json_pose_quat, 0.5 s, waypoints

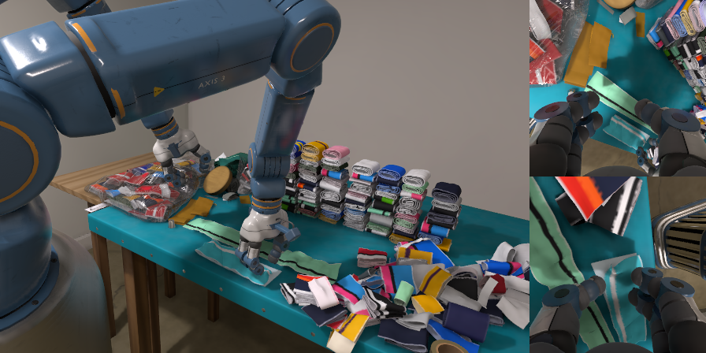R 504 -201 802, 2 0 -100, -92 38 -2, 28, tips 0 -26 116, 15 25 117, -15 24 117. L 593 66 916, 41 -22 -88, 53 -73 43, 40, tips 0 32 116, 15 -31 117, -15 -30 118. Camera -112 -516 1231, 83 44 -33, 48 -88 5
{"right": {"position": [0.504, -0.201, 0.802], "rotation": [0.006, -0.557, 0.831, -0.005], "gripper": 0.028, "thumb": [0.000, -0.026, 0.116], "index": [0.015, 0.025, 0.117], "middle": [-0.015, 0.024, 0.117]}, "left": {"position": [0.593, 0.066, 0.916], "rotation": [0.179, 0.915, 0.324, 0.161], "gripper": 0.040, "thumb": [0.000, 0.032, 0.116], "index": [0.015, -0.031, 0.117], "middle": [-0.015, -0.030, 0.118]}}

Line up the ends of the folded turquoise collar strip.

{"right": {"position": [0.502, -0.196, 0.802], "rotation": [0.005, -0.556, 0.831, -0.004], "gripper": 0.029, "index": [0.015, 0.024, 0.117], "middle": [-0.015, 0.024, 0.118]}, "left": {"rotation": [0.175, 0.917, 0.321, 0.160]}}
